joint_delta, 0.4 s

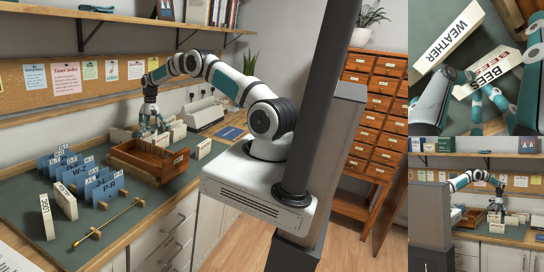R joints 19 67 50 2 69 -20, 719 -219 892, -9 7 -99, 100 0 -9, 15, tips 0 -16 145, 106 -34 135, 7 14 145, -7 14 144, -105 -34 136. Torso joints 722. Base. Camera -109 714 1410, 44 -81 -39, -85 -51 10

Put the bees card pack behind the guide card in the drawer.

R500467510500524501486t500526481i490503507m491478485r510479485l505502504 B500500500
